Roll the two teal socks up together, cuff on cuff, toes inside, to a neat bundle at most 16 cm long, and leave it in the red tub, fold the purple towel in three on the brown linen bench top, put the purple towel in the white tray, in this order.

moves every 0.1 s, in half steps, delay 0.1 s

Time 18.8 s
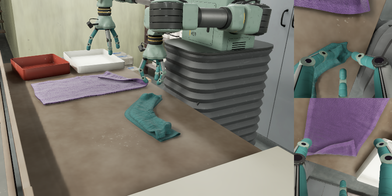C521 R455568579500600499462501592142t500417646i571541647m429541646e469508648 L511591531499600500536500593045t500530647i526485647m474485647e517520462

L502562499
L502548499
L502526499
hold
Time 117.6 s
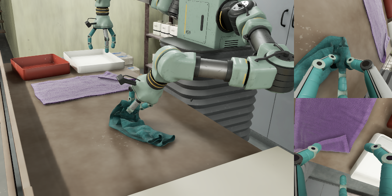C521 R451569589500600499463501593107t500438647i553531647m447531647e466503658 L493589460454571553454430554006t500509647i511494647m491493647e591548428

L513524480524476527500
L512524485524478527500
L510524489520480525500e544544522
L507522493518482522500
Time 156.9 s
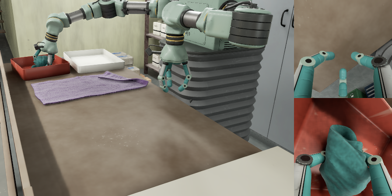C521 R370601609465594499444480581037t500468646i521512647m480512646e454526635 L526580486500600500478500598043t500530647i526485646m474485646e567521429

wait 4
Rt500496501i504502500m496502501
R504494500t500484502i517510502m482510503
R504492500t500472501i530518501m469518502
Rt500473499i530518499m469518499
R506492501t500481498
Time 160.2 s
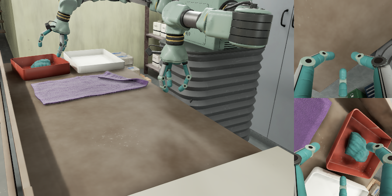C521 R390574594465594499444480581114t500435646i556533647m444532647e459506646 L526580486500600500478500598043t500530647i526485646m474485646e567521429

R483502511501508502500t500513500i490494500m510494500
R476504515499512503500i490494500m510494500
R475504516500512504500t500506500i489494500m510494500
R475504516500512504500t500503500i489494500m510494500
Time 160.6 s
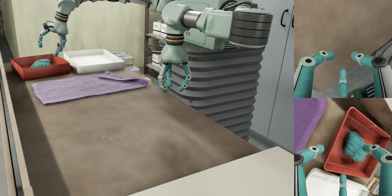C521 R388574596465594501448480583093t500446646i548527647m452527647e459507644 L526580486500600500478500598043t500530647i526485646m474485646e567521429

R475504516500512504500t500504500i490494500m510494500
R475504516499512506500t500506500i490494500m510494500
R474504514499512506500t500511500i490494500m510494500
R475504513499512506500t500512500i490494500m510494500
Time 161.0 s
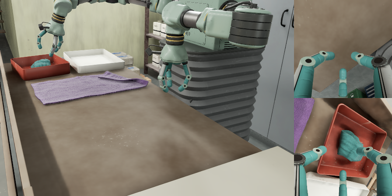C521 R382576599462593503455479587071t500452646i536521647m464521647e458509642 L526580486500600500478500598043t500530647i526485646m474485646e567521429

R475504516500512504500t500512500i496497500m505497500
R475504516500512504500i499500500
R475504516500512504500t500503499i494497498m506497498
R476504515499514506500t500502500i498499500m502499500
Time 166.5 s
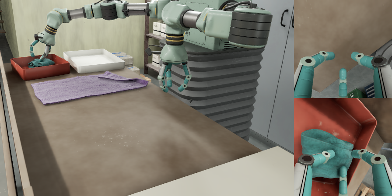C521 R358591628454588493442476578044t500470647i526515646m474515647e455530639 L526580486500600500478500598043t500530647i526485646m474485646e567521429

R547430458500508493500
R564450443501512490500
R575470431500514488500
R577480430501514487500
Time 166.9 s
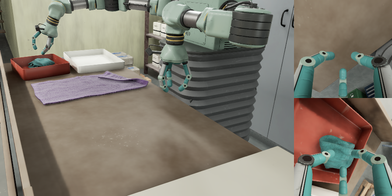C521 R367580620457590495446479581044t500470647i526515646m474515647e457519646 L526580486500600500478500598043t500530647i526485646m474485646e567521429

R572486438501514487500
R565486445501514490500
R552488455500510493500
R540490466500508493500
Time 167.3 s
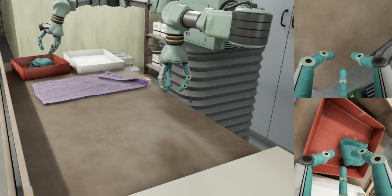C521 R379578609463593500452481586044t500470647i526515646m474515647e459513648 L526580486500600500478500598043t500530647i526485646m474485646e567521429

R523494481
hold
hold
hold
R522496482502496496500e496490486
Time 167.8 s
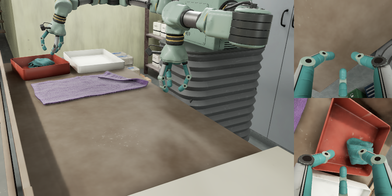C521 R383578606466594501454483587044t500470647i526515646m474515647e459512648 L526580486500600500478500598043t500530647i526485646m474485646e567521429

R543494463504494491500
R568492438506490487500
R582492427508488483500
R590494417509486480500
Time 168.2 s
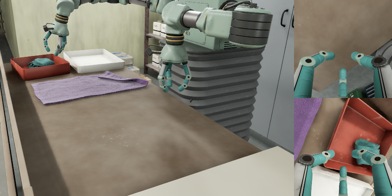C521 R391577598471596502449483584044t500470647i526515646m474515647e459509646 L526580486500600500478500598043t500530647i526485646m474485646e567521429

R590492417508486479500
R593494418507486477500
R591494419507486477500
R593498418505486478500
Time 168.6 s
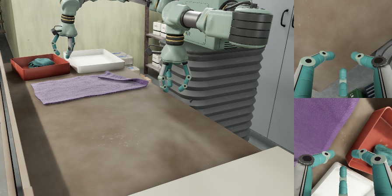C521 R408577583484599505440486578044t500470647i526515646m474515647e457505639 L526580486500600500478500598043t500530647i526485646m474485646e567521429

R590500417505486478500
R593506418505484478500
R593508418505484478500
R591514419505486478500
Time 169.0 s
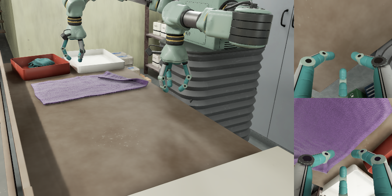C521 R425577568497600508431493572044t500470647i526515646m474515647e455503628 L526580486500600500478500598043t500530647i526485646m474485646e567521429

R589516420503486479500
R589520420502486477500
R589522420502486477500
R587522421501486478500
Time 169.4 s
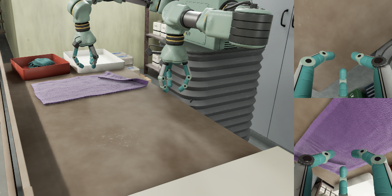C521 R442581553511599511424501565044t500470647i526515646m474515647e454505615 L526580486500600500478500598043t500530647i526485646m474485646e567521429

R585522425501486478500
R578518432500488481500
R567516441501490483500
R552512455499492487500
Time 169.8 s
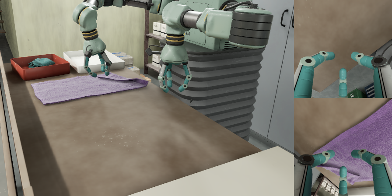C521 R457585539522597513419510558044t500470647i526515646m474515647e453509600 L526580485500600500478500598043t500530647i526485646m474485646e567521429

R538508467498494489500
R523504483498496494500
hold
hold
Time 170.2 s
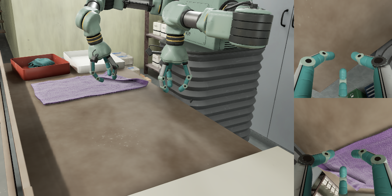C521 R464587533528595514418515555044t500470647i526515646m474515647e454513593 L526580485500600500478500598043t500530647i526485646m474485646e567521429

hold
hold
R501498502
R499498503
R499500503
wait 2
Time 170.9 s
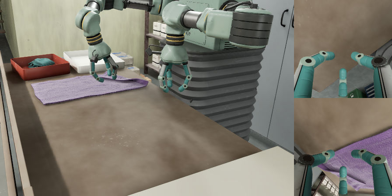C521 R464587533528595514418516555044t500470647i526515646m474515647e454513593 L526580485500600500478500598043t500530647i526485646m474485646e567521429

hold
B500499500
B499493501
B498482502
B496468504
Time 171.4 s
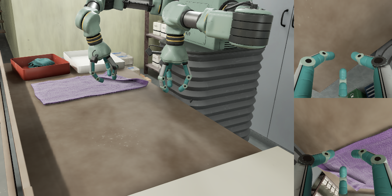C521 R464587533528595514418515555044t500470647i526515646m474515647e454513594 L526581486500600500478500598043t500530647i526485646m474485646e567521430

B495456505
B494446506
B493440507
B493438508
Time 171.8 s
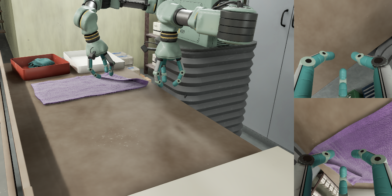C521 R458587549527595515417516554044t500470647i526515646m474515647e447513609 L521580502500600500477500597043t500530647i526485646m474485646e561520446

B493439507
B493442507
B494448506
B495457505
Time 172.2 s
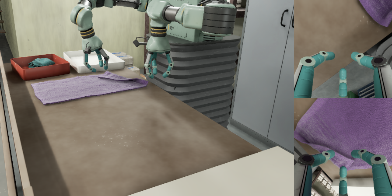C521 R449587571527595515416516552044t500470647i526515646m474515647e437513630 L513580526500600500475500597043t500530647i526485646m474485646e556521470

B497469503
B498482502
hold
R506496494
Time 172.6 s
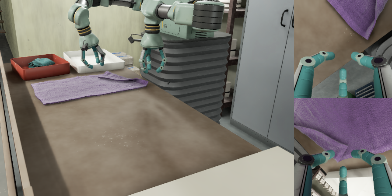C521 R443587584527595515416516551044t500470647i526515646m474515647e432513642 L508580540500600499474501596043t500530647i526485646m474485646e552521484

hold
hold
hold
hold
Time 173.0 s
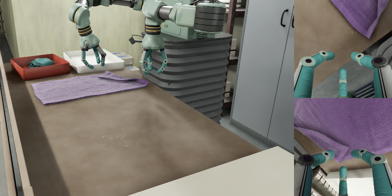C521 R444587582527595516416515551044t500470647i526515646m474515647e432513642 L509581538500600500474500596043t500530647i526485646m474485646e552521484

hold
hold
hold
R503524498
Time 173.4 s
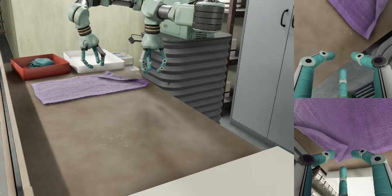C521 R444587583527595515416516551044t500470647i526515646m474515647e432513642 L509580539500600500474500596043t500530647i526485646m474485646e552521484

R507552496
R520570506
R535564523
R554540551
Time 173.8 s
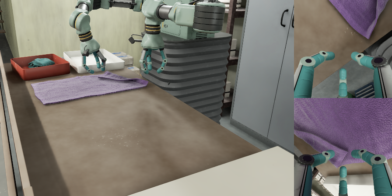C521 R445595582527595516416516551044t500470647i526515646m474515647e432518641 L509580538500600500474500596043t500530647i526485646m474485646e552521484

R568516571501500497500
R574500583
R578496586
R579496587501502497500
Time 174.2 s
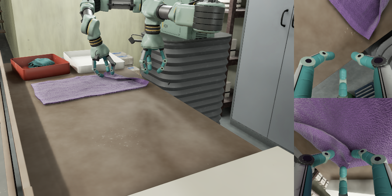C521 R456600593528595516416516551044t500470647i526515646m474515647e429521650 L509580538500600500474500596043t500530647i526485646m474485646e552521484

R578496586502500496500
R578498586502500496500
R578498586502500496500
R578498586
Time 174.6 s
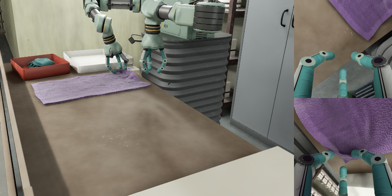C521 R470600609529594516416517552044t500470647i526515646m474515647e428523661 L509580539500600500474500596043t500530647i526485646m474485646e552521484

R576492582502500496500
R563468569
R545442549503504501500 L499498506
R514422515497510511500 L492500521
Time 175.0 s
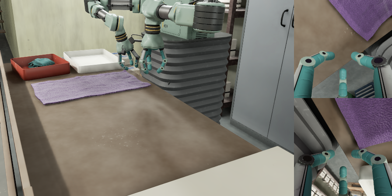C521 R484598624531594517416518552044t500470647i526515646m474515647e427525669 L509580539500600500474500596043t500530647i526485646m474485646e552521484

R488420484493518523500 L482502542
R463436460490522530500 L469504564
R453456447489524531500 L464506577
R448478443488522529500 L464508577500502500500
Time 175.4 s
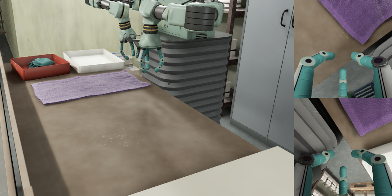C521 R483585623521597511420510559044t500470647i526515646m474515647e428514670 L506581545500600500474500596043t500530647i526485646m474485646e543521486

R451490445487520527500 L468506570
R461498456489516524500 L476504555
R471498466492512517500 L483502541
R486498481495506510500 L492500524
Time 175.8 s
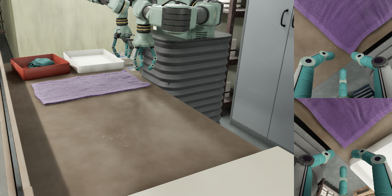C521 R473583613504600502428502569044t500470647i526515646m474515647e429509665 L499583558500600500475500597043t500530647i526485646m474485646e526523494

R495498492
hold
hold
R508518505 L512518504501490502500
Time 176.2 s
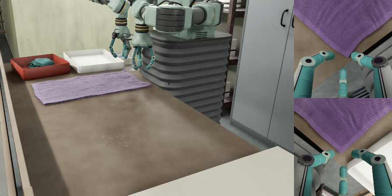C521 R471583610500600500429500571044t500470647i526515646m474515647e429508664 L498583561500600500474500597043t500530647i526485646m474485646e523524496

R511540510 L523538509501482502500
R515562512 L532560513500474500500
R515570512500502500500 L532570513500472500500
R514570510 L526572512500476500500
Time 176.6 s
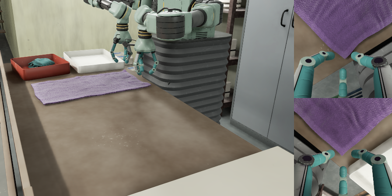C521 R472591611500600500429500571044t500470647i526515646m474515647e428513663 L501591562500600500463500593043t500530647i526485646m474485646e523529496

R510564508 L519564507500486500500
R505552504 L509550504
R504538502 L504536502
R503520501 L501520502
